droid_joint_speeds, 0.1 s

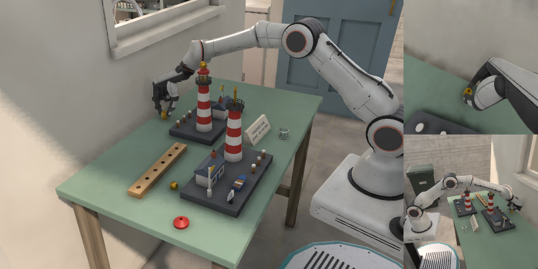R joints -1 49 63 16 41 -33, 870 103 36, -3 20 -98, 99 17 0, 7, tips 22 46 176, 22 86 177, 9 62 97, -14 57 86, -30 57 78. Torso joints 410. Base. Camera -68 939 666, 57 -64 -51, -76 -65 -2

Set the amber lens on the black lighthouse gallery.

[0.00, 0.00, 0.00, 0.00, 0.00, 0.00, 1.00, 0.000, 0.000, 0.000, 0.000, 0.000, 0.000, 0.001, -0.001, -0.013, 0.001, 0.002, -0.010, 0.000, 0.000, 0.000, 0.000, 0.000, 0.000, 0.00]
